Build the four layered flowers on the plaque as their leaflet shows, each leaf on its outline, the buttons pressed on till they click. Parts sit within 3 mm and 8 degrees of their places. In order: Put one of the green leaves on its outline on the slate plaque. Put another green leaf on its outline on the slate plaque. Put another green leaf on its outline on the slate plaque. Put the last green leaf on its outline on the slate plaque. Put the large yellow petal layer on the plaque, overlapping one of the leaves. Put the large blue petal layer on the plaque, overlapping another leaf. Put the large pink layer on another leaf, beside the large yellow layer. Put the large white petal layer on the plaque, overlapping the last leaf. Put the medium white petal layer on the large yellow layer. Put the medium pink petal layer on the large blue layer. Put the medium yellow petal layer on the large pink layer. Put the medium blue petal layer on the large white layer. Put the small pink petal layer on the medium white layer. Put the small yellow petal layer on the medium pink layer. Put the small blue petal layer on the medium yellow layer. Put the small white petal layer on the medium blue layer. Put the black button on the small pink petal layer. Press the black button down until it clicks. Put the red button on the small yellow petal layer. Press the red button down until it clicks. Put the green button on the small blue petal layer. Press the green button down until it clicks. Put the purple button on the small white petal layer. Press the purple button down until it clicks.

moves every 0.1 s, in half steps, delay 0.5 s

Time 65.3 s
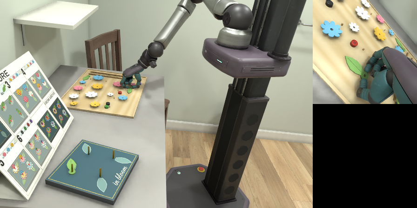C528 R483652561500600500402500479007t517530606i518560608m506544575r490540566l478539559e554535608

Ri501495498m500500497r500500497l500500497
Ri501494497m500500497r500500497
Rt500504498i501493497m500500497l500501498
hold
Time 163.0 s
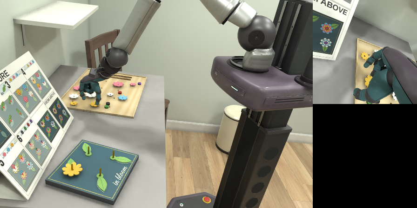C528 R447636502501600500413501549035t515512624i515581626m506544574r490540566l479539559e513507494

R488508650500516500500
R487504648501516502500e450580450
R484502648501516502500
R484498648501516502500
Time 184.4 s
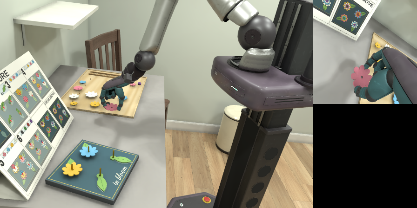C528 R471635478501600499403501524028t515517624i515575625m507545563r490543556l478542551e520502501

R508494351e474510397
R509498353499502498500e477518400
R509500353e481522402
R509500353499502498500e485526404
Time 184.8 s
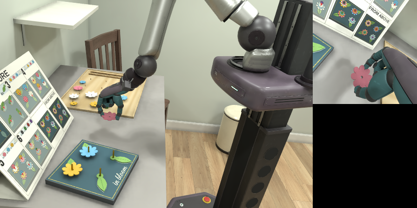C528 R472631453501600499403501525028t515517624i515575625m507545563r490543556l478542551e515499484

R509500353500502500500e486530405
R509502356500504500500
R508506368
R508510388
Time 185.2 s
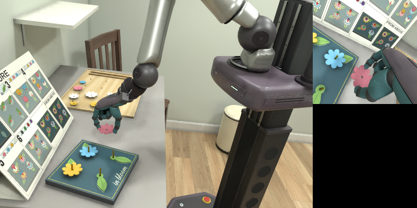C528 R473631430501600498404502526028t515517624i515575625m507545563r490543556l478542551e511501469

R507514420
R504514449
R502512473498500501500
hold
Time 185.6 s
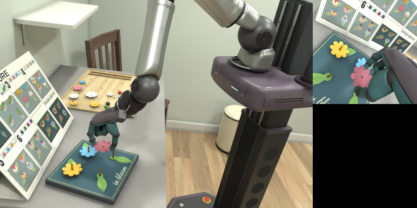C528 R474632408501600498404502528028t515517624i515575625m507545563r490543556l478542551e509506454

hold
hold
Rt502510499
hold
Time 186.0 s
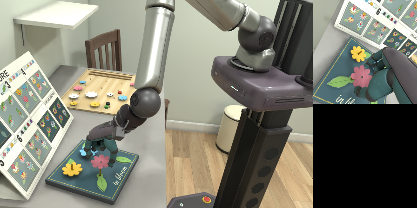C528 R474634399501600498404502528028t515517624i515575625m507545563r490543556l478542551e509510447

hold
hold
hold
R502500506
hold
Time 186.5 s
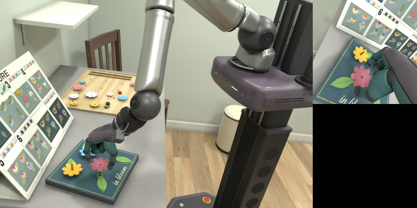C528 R474634398501600498404502528028t516517625i515574625m507545563r490543556l478542551e508511446

hold
hold
R501498502
hold
hold
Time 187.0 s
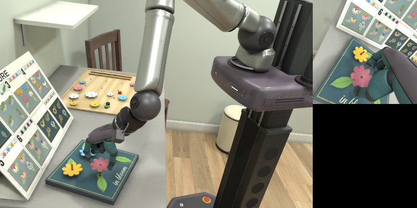C528 R474634399501600498404502528028t517517625i515574625m507545563r490543556l478542551e508511446

R501500502t500511498
R501502504500498500500
R501508504
R501510504
R502512503
R501512502
R501512502
R501512502
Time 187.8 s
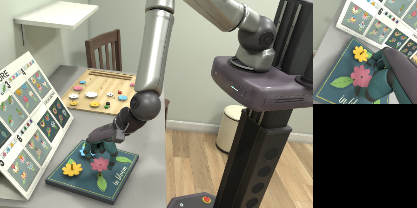C528 R474635399501600498404502528028t516517624i515575625m507545563r490543556l478542551e508511446

R501514502
R502514503
R502514503
R502512503
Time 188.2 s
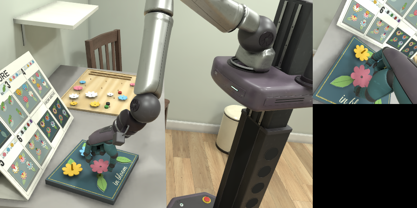C528 R474637399501600498404502527028t516518624i515575625m507545563r490543556l478542551e508513446

R501512502
R501512502
R501514502
R500514503
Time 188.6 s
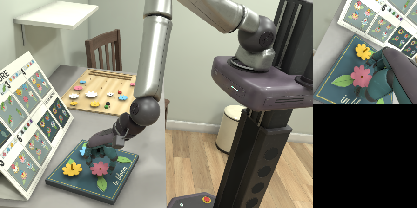C528 R475639399501600498404502527028t516518624i515575625m507545563r490543556l478542551e507514445

R500510503t499505499i500495499
Rt499500500i500499500
Rt500498500i500502500
Rt500496500i500504500
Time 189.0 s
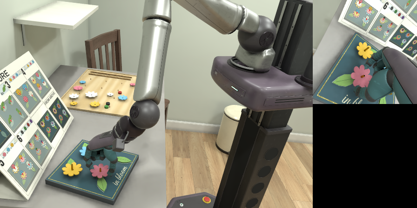C528 R475642399501600498404502527028t516518624i515575625m507545563r490543556l478542551e507516444

Ri500504500
hold
Ri500502500m500499504r500498502l500499501
Rm500499506r500498506l501498505
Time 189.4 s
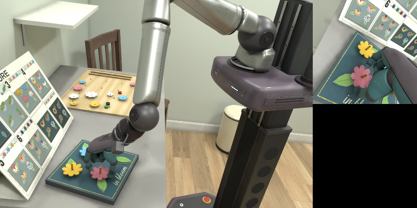C528 R474643399501600498404502527030t516516624i515576625m507545563r490543556l478542551e506517444

Ri500501500r500500505l500499504
Rt499500500m500500506r500499504l501498504
Rm500500505r500500502l501498503
Rm500499505r500500502l501499503
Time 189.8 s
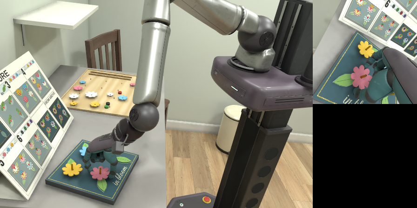C528 R474643399501600498404502527035t516513624i515580625m507545565r490541557l478541551e506517444

Rr500500502
Ri500501500r500500502l500500502
Rr500500502
R501490502r500500502l500500501
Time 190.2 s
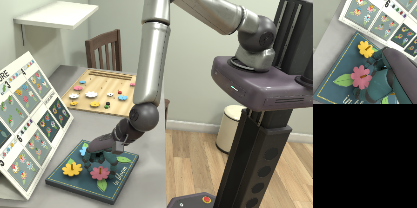C528 R474643399501600498404502527035t515513624i515581625m507544572r490540562l479539557e506517444

R501476502
R500458510
R498440521e513452533
R490438550500502500500
R481448584500504500500
